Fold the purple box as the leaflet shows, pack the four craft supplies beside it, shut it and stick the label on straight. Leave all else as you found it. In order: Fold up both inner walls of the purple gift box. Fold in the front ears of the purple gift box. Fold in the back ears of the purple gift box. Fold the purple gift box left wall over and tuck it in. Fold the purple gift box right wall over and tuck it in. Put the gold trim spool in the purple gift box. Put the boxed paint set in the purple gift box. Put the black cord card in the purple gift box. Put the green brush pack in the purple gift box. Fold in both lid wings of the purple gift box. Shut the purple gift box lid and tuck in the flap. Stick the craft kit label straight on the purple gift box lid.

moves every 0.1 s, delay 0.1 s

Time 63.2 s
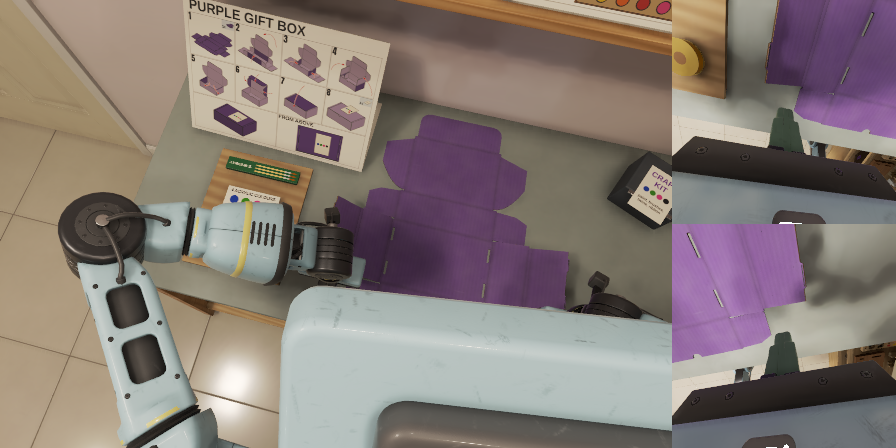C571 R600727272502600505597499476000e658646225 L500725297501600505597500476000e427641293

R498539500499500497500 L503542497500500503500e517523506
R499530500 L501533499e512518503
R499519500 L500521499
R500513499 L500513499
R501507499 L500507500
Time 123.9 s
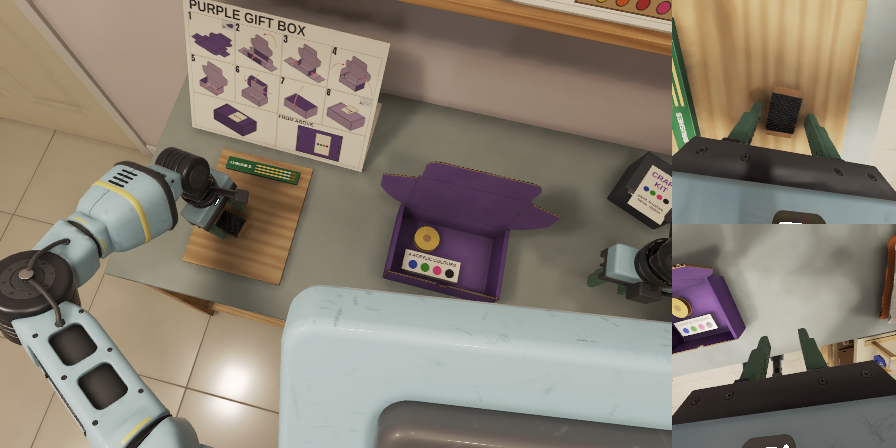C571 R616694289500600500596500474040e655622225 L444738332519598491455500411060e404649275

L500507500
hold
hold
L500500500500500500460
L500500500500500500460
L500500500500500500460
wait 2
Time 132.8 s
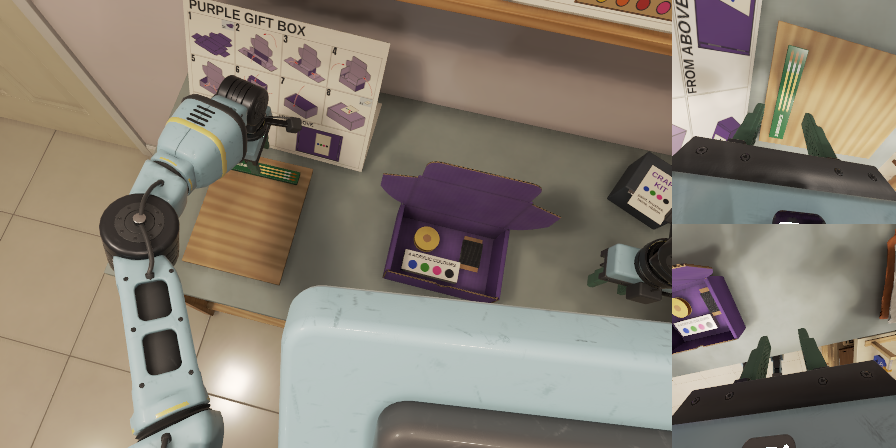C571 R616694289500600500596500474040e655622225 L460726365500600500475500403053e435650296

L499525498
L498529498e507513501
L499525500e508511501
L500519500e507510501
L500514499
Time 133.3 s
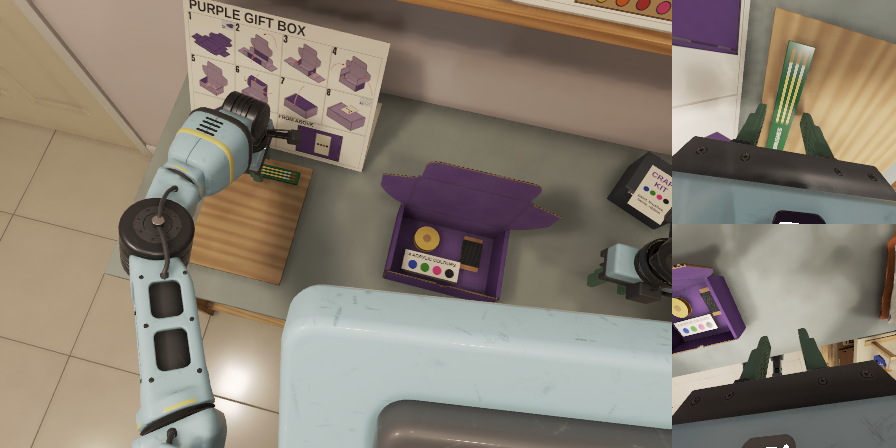C571 R616694289500600500596500474040e655622226 L460739365500600500475500403048e438656296

L500507500
hold
L500501500
hold
L500501500500500500460
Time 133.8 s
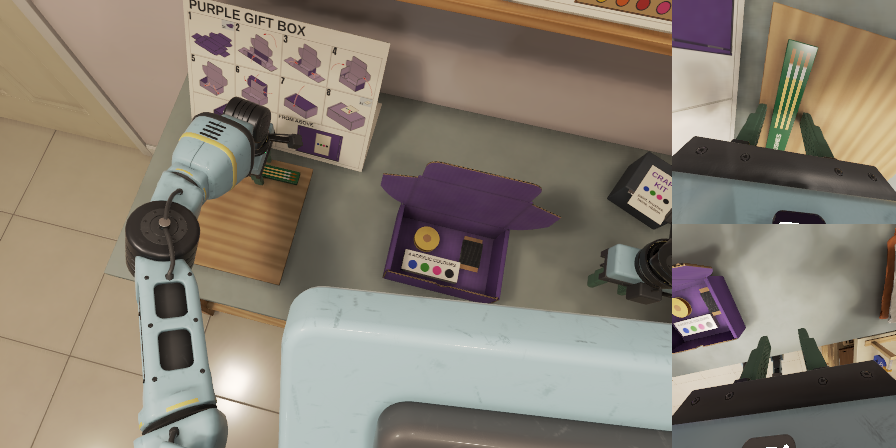C571 R616694289500600500596500474040e655622225 L460741365500600500475500403048e439658296

L500500500500500500460
L500500500500500500460
L500500500500500500466
hold
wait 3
L501485500
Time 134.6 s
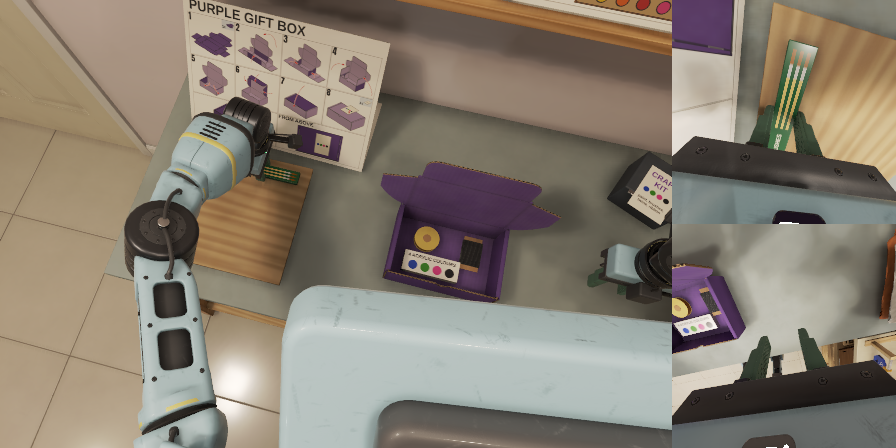C571 R616694289500600500596500474040e655622225 L460741365500600500475500403028e439658296

L504470499
L509459495
L517458487e485472497
L529468474e484475495
L539482461e487482495
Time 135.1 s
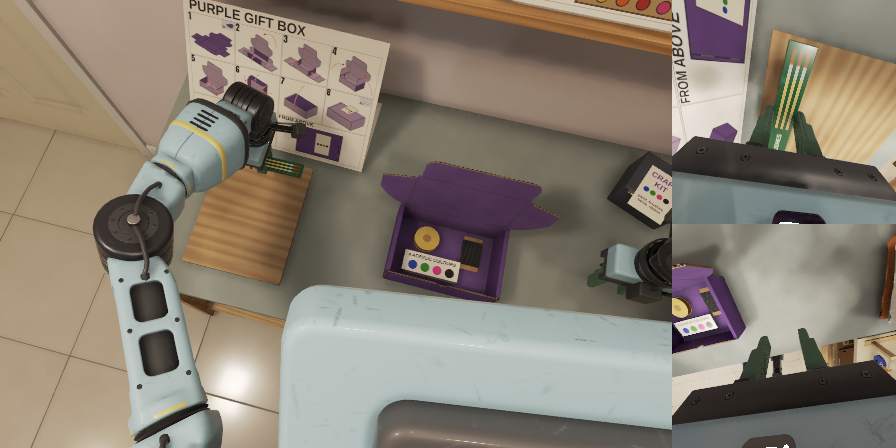C571 R616694289500600500596500474040e655622225 L464725362500600501475501403028e432648295

L544491455e492489497
L546492455e499491500
L547494454e504493502
L548493454e510493504
L548495456e517495507
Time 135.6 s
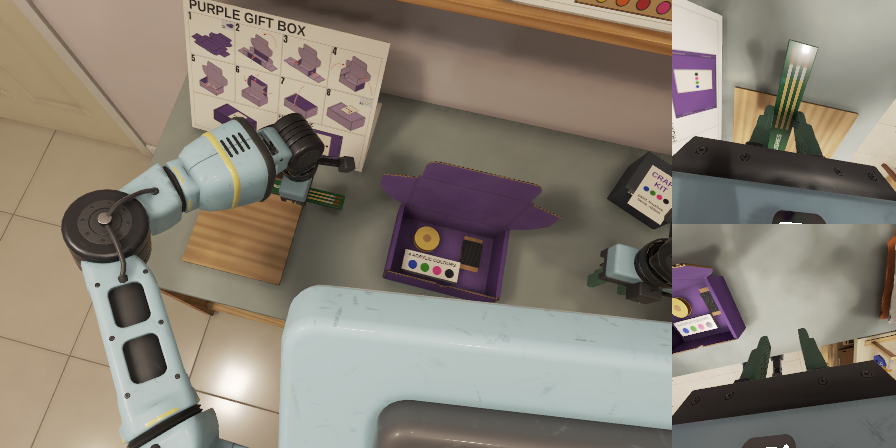C571 R616694289500600500596500474040e655622225 L487718339500600501475501403028e429641294

L551495459e525496510
L555497465e534498512
L559497472e544499513
L562498478e551501511
L563500483e556504508
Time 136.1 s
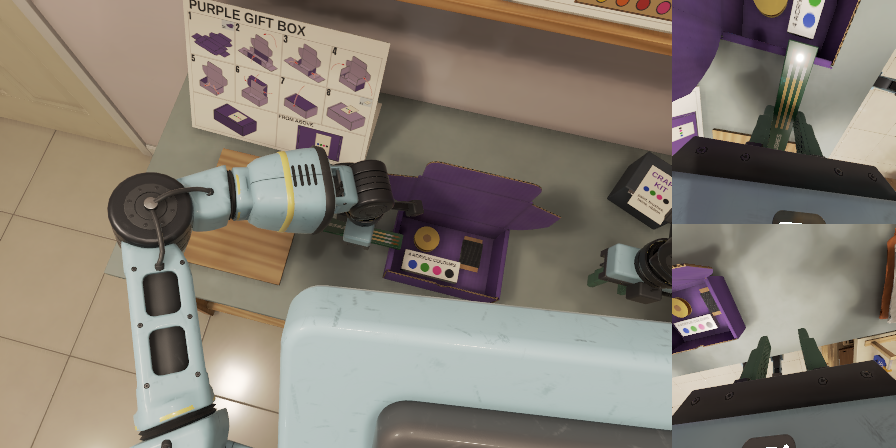C571 R616694289500600500596500474040e655622225 L516716318500600500475500403028e445639299

L564500485e558504504
L562502484e558506500
L557506486e553509496
L547513488e545513493
L527525493e528517494
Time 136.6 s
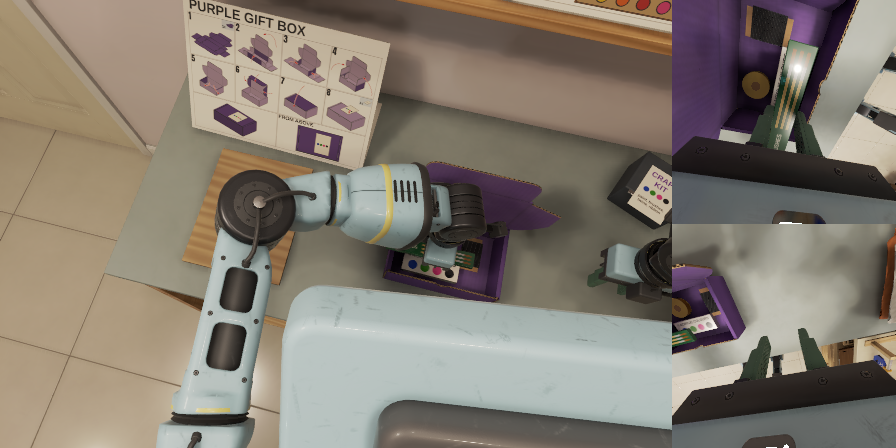C571 R616694289500600500596500474040e655622226 L550717309499600500475499403028e477642301

L509534498e512519496
L499536500
L498532501
L499524501
L500516500500501500500
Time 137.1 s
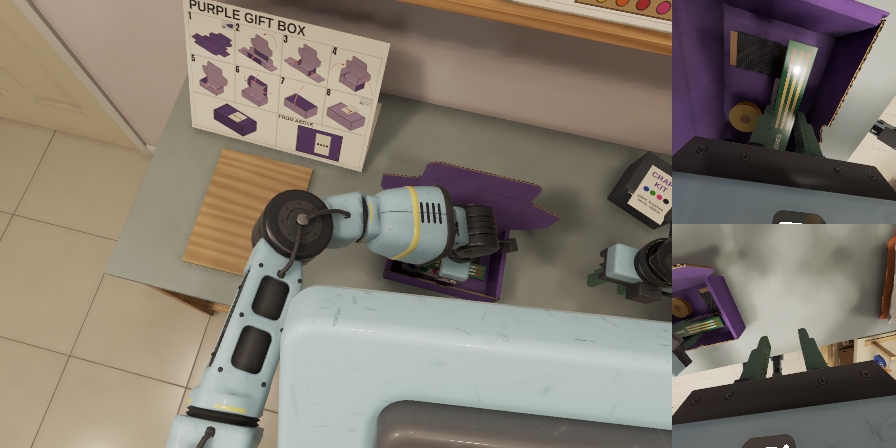C571 R616694289500600500596500474040e655622226 L557733308500600500475500403028e486652298

L500507500
hold
L500500500
hold
L500500500500500500512
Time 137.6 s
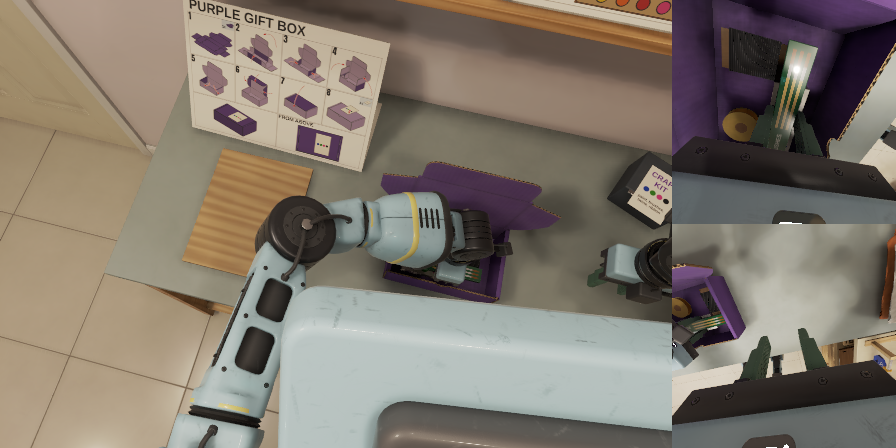C571 R616694289500600500596500474040e655622225 L557738308500600500475500403028e486655298

hold
hold
hold
L500498500
L500487500
R499500501500498500500 L500473500
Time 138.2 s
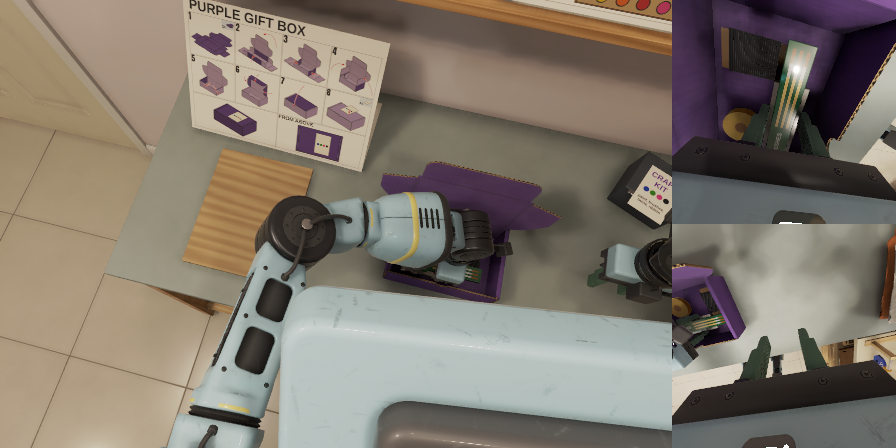C571 R616694289500600500596500474040e655622225 L557738308500600500475500403040e486655298

R495499503501488501500 L500460501e494474504
R490498506503477502500 L498453501e492470504
R487498508503471502500 L491452504500500499500e483471505
R487498508503469502500 L482456507499500498500e473475505
R486498509503469502500 L470464511499500497500e462481505
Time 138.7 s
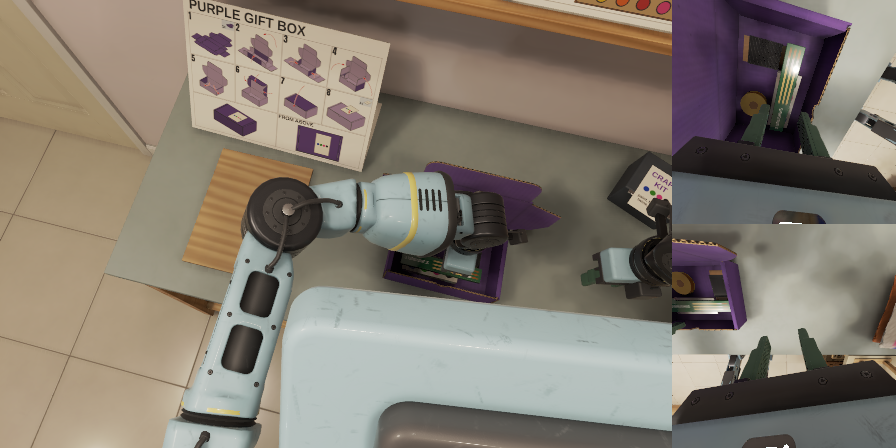C571 R612694292498600503600502503040e655622227 L555716308501600500474500403040e481642300

R486497509504469502500 L462471514499500496500e454485503
R486498508503469502500 L458477515498500496500e452490501
R487497508503469502500 L459477515498500495500e451489497
R487499509503469502500 L458478515498500496500e452492494
R487497512504469502500 L460476518499500496500
